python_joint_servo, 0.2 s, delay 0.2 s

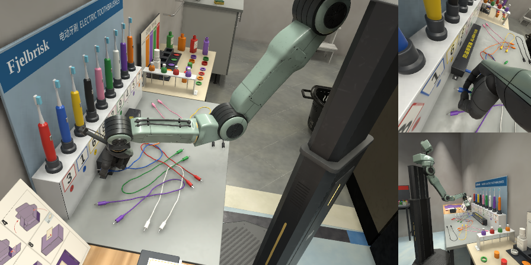R joints -69 26 74 -24 -99 125, 376 525 97, 4 40 -92, 57 -76 -30, 0, tips 22 42 128, 25 68 131, 8 54 75, -13 52 68. Torso joints 754. Base. Camera -314 815 844, 55 -58 -60, -66 -75 11
arm.servo_j([-1.202, 0.452, 1.288, -0.422, -1.721, 2.188])
arm.gripper.move(0.000)
arm.move_thumb(0.022, 0.042, 0.128)
arm.move_index(0.025, 0.068, 0.131)
arm.move_middle(0.008, 0.054, 0.075)
arm.move_ring(-0.013, 0.052, 0.068)
torso.move(0.754)
base.move(0.000, 0.000, 0.000)

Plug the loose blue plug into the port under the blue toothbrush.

arm.servo_j([-1.207, 0.470, 1.250, -0.421, -1.719, 2.233])
arm.move_thumb(0.023, 0.046, 0.126)
arm.move_index(0.025, 0.063, 0.129)
arm.move_middle(0.008, 0.054, 0.076)
arm.move_ring(-0.013, 0.052, 0.067)
